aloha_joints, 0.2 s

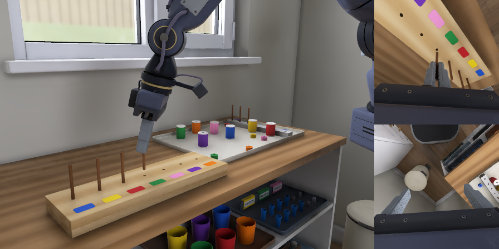R joints -45 27 -9 101 -13 64 43, 377 -10 292, 0 0 -100, 0 100 0, 110. L joints 95 29 10 92 -9 25 0, 86 711 100, 4 25 -97, -99 16 0, 5. Torso joints 541. Base. Camera -527 665 289, 97 -8 -23, -8 -100 0
[1.666, 0.501, 0.182, 1.605, -0.157, 0.440, -0.005, 0.04, -0.777, 0.477, -0.163, 1.771, -0.230, 1.119, 0.748, 1.00, 0.541, 0.000, 0.000, 0.000]

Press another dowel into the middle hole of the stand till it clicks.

[1.657, 0.520, 0.174, 1.605, -0.161, 0.420, 0.001, 0.00, -0.777, 0.478, -0.163, 1.771, -0.230, 1.119, 0.748, 1.00, 0.541, 0.000, 0.000, 0.000]
